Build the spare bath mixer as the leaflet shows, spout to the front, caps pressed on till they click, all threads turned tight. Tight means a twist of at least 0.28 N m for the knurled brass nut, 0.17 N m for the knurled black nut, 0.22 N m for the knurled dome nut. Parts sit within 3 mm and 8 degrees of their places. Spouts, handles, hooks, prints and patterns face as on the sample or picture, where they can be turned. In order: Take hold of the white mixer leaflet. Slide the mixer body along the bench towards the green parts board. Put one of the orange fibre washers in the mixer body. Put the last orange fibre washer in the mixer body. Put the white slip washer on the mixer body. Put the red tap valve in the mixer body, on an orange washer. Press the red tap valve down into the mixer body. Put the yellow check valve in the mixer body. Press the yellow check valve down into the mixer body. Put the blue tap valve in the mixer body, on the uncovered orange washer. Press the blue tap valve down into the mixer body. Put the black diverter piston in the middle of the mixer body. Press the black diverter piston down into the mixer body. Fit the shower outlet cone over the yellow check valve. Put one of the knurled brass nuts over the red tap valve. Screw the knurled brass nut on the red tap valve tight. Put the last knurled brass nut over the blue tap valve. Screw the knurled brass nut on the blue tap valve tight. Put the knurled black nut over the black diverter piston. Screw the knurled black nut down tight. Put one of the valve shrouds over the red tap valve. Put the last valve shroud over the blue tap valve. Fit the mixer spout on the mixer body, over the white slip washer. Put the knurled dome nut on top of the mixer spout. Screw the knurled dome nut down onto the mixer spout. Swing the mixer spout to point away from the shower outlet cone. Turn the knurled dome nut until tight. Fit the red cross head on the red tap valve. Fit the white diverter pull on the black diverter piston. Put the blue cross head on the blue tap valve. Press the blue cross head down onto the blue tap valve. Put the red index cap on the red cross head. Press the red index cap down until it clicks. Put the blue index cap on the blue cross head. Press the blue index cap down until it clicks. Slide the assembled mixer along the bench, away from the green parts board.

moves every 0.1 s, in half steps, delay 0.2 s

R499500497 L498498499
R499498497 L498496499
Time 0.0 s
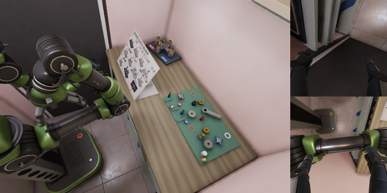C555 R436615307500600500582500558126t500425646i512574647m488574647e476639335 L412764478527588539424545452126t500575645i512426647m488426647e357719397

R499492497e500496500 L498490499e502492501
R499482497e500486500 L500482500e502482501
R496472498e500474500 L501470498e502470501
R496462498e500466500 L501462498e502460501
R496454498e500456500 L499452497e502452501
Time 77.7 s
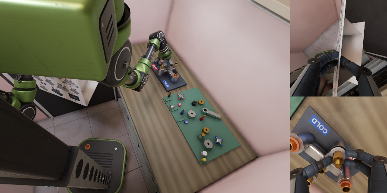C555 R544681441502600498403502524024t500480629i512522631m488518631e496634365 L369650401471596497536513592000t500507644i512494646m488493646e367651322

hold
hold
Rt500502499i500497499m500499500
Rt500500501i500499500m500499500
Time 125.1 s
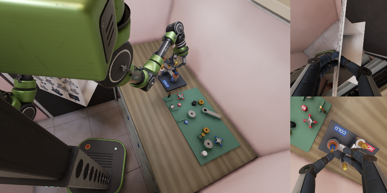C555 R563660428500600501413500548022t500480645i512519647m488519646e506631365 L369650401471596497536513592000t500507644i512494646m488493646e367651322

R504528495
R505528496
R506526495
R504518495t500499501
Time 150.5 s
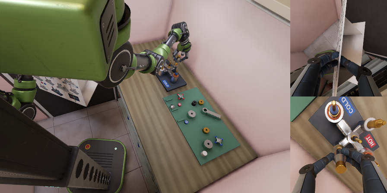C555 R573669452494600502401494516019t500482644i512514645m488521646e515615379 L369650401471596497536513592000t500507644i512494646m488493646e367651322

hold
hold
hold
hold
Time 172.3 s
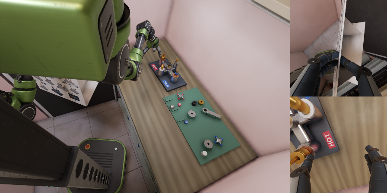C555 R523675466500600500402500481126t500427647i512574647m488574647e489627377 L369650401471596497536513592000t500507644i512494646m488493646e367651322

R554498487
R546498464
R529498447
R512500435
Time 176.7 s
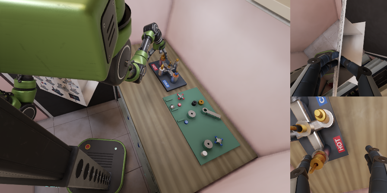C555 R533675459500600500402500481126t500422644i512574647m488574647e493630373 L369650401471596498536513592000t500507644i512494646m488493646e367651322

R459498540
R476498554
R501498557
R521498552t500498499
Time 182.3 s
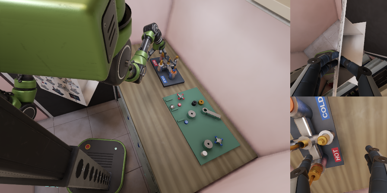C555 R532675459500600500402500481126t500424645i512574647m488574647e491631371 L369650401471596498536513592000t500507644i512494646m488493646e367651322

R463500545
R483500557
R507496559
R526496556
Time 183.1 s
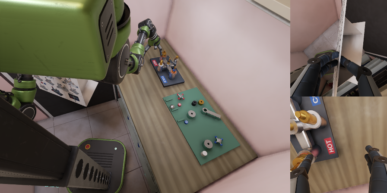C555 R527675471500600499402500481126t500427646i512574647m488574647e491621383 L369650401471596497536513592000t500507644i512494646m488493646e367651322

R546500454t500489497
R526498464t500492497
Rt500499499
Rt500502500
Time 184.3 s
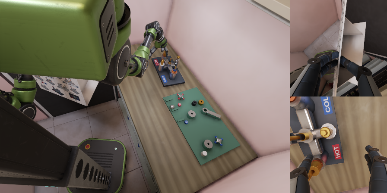C555 R537675466500600500402500481126t500425645i512574647m488574647e496623379 L369650401471596498536513592000t500507644i512494646m488493646e367651322

hold
R521498515
R541498535
R546498560
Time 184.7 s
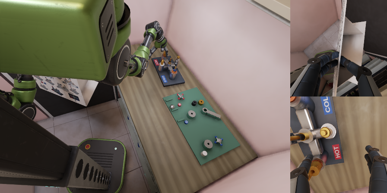C555 R537675466500600500402500481126t500425645i512574647m488574647e495623379 L369650401471596497536513592000t500507644i512494646m488493646e367651322

R532498568t500505500i500496500m500496500
R518496550500490500500t500505502i500496501m500497501
R514496522503480500500t500514504i500490503m500490503
R513498499503472500500t500504500i500496500m500496500
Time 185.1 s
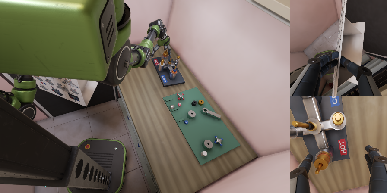C555 R543676474500600499402500481126t500426645i512573647m488573647e500611389 L369650401471596498536513592000t500507644i512494646m488493646e367651322

R516498492503470500500t500505498i500494499m500494499
R516498492500470500500t500504498i500493498m500494498
R515500496500470500500t500503500i500498500m500499500
R514502498500470500500t500517502i500489502m500489502
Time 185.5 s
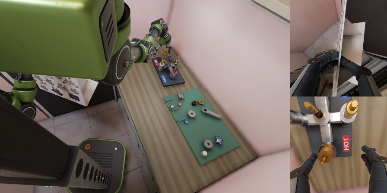C555 R546676477500600500405500468113t500435647i512565648m488565648e502609390 L369650401471596498536513592000t500507644i512494646m488493646e367651322

R516500499500470500500t500505499i500495499m500495499
R514498501500468500500t500507499i500492499m500492499
R514498501502468501500t500507498i500493498m500493498
R512498501502470501500t500509499i500490499m500490499
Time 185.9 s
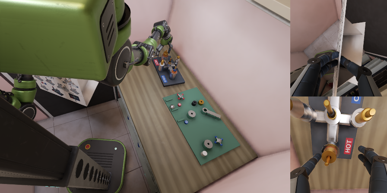C555 R549676477500600500412500452091t500447647i512555648m488556648e503611388 L369650401471596497536513592000t500507644i512494646m488493646e367651322

R513498502502470501500i500488500m500489500
R512498504501470498500t500505500i500494500m500489500
R511500505501470498500t500509500i500492500
R510500507t500505500i500495500m500495500
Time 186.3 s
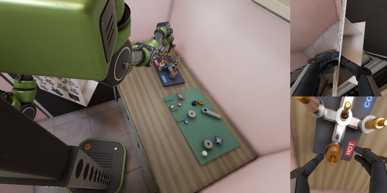C555 R551676478499600500422499437074t500454645i512545646m488546647e506611387 L369650401471596498536513592000t500507644i512494646m488493646e367651322

R510498507500488500500t500505500i500495500m500495500
Rt500505500i500495500m500495500
Ri500497500m500497500
Rt500514497i500489498m500490498
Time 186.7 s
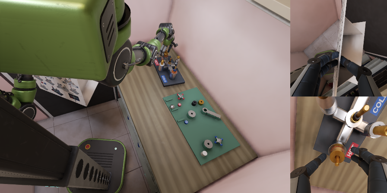C555 R554677480500600500432500427058t500462645i512537646m488537647e508608388 L369650401471596497536513592000t500507644i512494646m488493646e367651322

Rt500505500i500495500m500495500
Rt500503501i500496501m500496501
Rt500502500i500498500m500498500
Rt500510498i500492499m500492499
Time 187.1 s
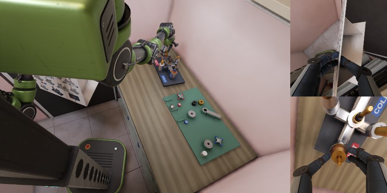C555 R554677480500600500432500427042t500471644i512530646m488530646e508608388 L369650401471596497536513592000t500507644i512494646m488493646e367651322

Rt500503500i500498500m500497500
Rt500510497i500491498m500491498
Rt500520492i500484495m500484495
Rt500527488i500479493m500479493
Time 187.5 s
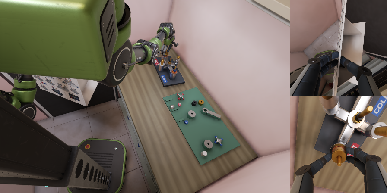C555 R554677480500600500432500427032t500476644i512525646m488525646e508608388 L369650401471596497536513592000t500507644i512494646m488493646e367651322

R496496495m500481493
R494496491t500527488i500480493m500479492
R492496484
R487496473m500479493
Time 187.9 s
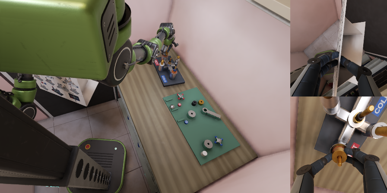C555 R554677480500600500432500427026t500479643i512521645m488521645e508608388 L369650401471596497536513592000t500507644i512494646m488493646e367651322

R482496463
R478496452
R477496446
R479496448
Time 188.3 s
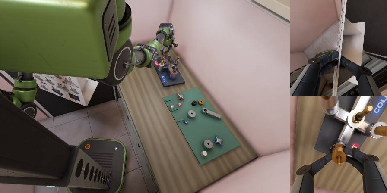C555 R553677478500600500432500427025t500478644i512520645m488521645e507613385 L369650401471596497536513592000t500507644i512494646m488493646e367651322

R480496453500502500500
R482496463
R487496471
hold
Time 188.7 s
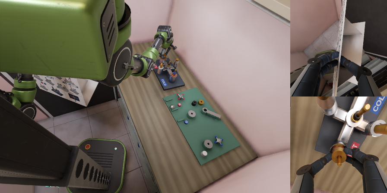C555 R550677470500600500432500427025t500478644i512520645m488521645e503623377 L369650401471596497536513592000t500507644i512494646m488493646e367651322

hold
hold
hold
R498496496500516500500
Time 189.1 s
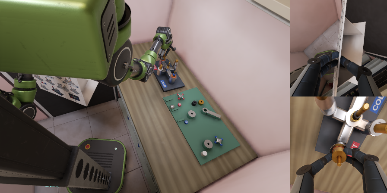C555 R548677468500600500432500427025t500478644i512520645m488521645e502626374 L369650401471596497536513592000t500507644i512494646m488493646e367651322

R500496497500530500500
R500496500500542500500
R500496500500546500500
R498496499501548498500
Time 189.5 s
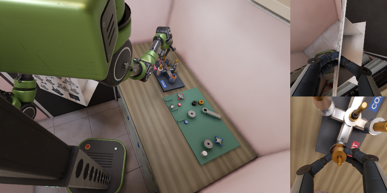C555 R548677467500600500428500431025t500478644i512520645m488521646e502625375 L369650401471596497536513592000t500507644i512494646m488493646e367651322

R498496499501548498500
R498496499501540498500
R498498499500492500500i500482494m500477491
hold
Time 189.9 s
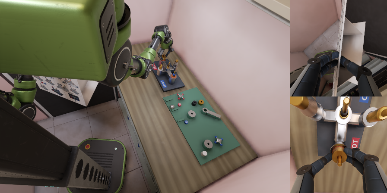C555 R549677467500600500411500454025t500479643i512520645m488523646e501622378 L369650401471596498536513592000t500507644i512494646m488493646e367651322

hold
hold
hold
R496498499501510498500
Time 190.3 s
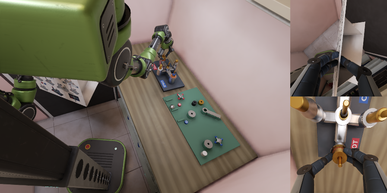C555 R549677467499600500414499449025t500479643i512520645m488523646e502623378 L369650401471596498536513592000t500507644i512494646m488493646e367651322

R496496499501520498500
R496496499501528498500
R497496500501530498500
R497496500501522498500
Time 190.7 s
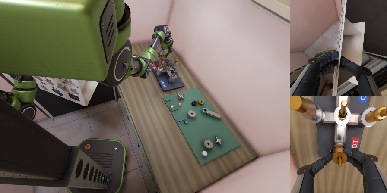C555 R549677467500600500412500453025t500479643i512519645m488523646e501623378 L369650401471596498536513592000t500507644i512494646m488493646e367651322

Rm500475490
hold
hold
R498498499500500500500
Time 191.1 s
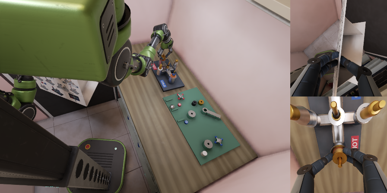C555 R549677467500600500407500464024t500480643i512518645m488524646e501621380 L369650401471596498536513592000t500507644i512494646m488493646e367651322

hold
hold
hold
R500498497500500500500
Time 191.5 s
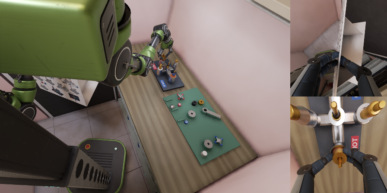C555 R549677467500600500407500464024t500480643i512518645m488523646e501621380 L369650401471596497536513592000t500507644i512494646m488493646e367651322

hold
hold
hold
R497498498t500524489i500486494
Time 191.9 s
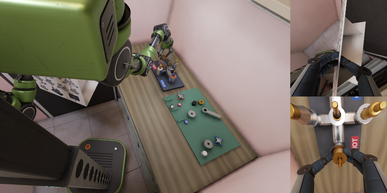C555 R549677467500600500407500463024t500480643i512518645m488523646e501621380 L369650401471596497536513592000t500507644i512494646m488493646e367651322

R497498498501502498500t500512496i500493498m500488496
R495498496t500499500i500500501m500500501
Rt500499500i500502500m500501500
Rt500498500i500503500m500503500
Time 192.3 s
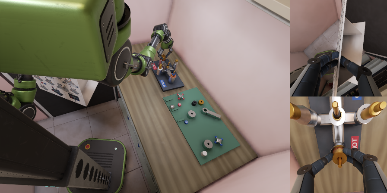C555 R549677467500600500407500463025t500479643i512518645m488524646e501621380 L369650401471596497536513592000t500507644i512494646m488493646e367651322

Rt500497500i500504500m500504500
Rt500495500i500508500m500505500
Rt500493501i500507501m500503500
R498496499t500495501i500506501
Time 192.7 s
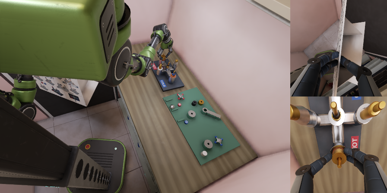C555 R548677467500600500407500464031t500476644i512521646m488527647e501621379 L369650401471596497536513592000t500507644i512494646m488493646e367651322

hold
R498492499t500499501
R501466496
R509438491500502500500
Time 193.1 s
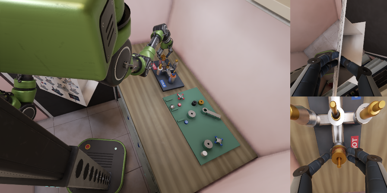C555 R548677467500600500407500464043t500470645i512529647m488529647e501621379 L369650401471596497536513592000t500507644i512494646m488493646e367651322

R534420473500512500500
R563420450500524500500
R591440428500536500500
R604462414500542500500
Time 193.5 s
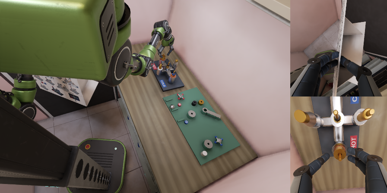C555 R551668465500600500406500467043t500469645i512529647m488530647e503621379 L369650401471596497536513592000t500507644i512494646m488493646e367651322

R608482405500544500500
R607494400500546500500
R603504394498546499500
R597512393498546499500
